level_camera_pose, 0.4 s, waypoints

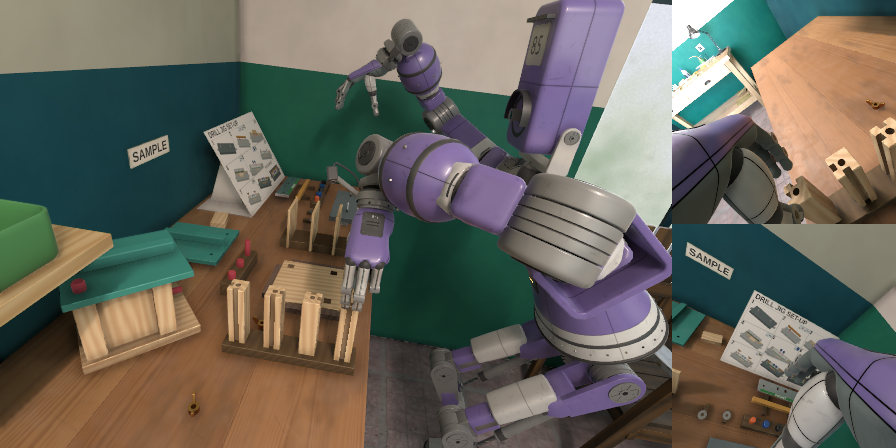R 78 150 1055, 0 100 0, -93 0 38, 96, tips 15 -12 123, 21 106 124, 4 106 125, -13 107 122. L 67 351 458, 0 100 1, 13 -1 99, 38, tips 15 -21 124, 24 -74 126, 6 -73 125, -10 -40 67. Base. Camera 516, 5 45 89, 99 -11 0
R520538514500600500407500538096t500500500i500500500m500500500r500500500 L517588365500600501513499599038t500500500i500500500m500500500r500500500 B500500500

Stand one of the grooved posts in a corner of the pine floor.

R519538514 L517595365500600500513500599030t500490499i499506499m500504499r500500499
